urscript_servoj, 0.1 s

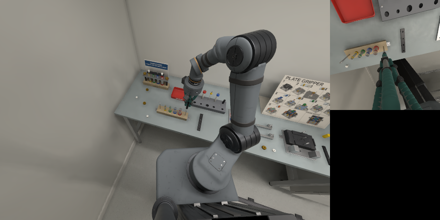R joints 48 -69 23 118 -11 45 -2, 462 -5 177, 0 1 -100, 17 -99 -1, 14. Torso joints 855. Camera 9 166 825, 54 -2 -84, -5 -100 0
servoj([0.8445, -1.1986, 0.4069, 2.0638, -0.1913, 0.7788, -0.0303])
rq_move(228)
set_torso([0.855])

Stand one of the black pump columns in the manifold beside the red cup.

servoj([0.8489, -1.2033, 0.4162, 2.0723, -0.1853, 0.7587, -0.0244])
rq_move(238)
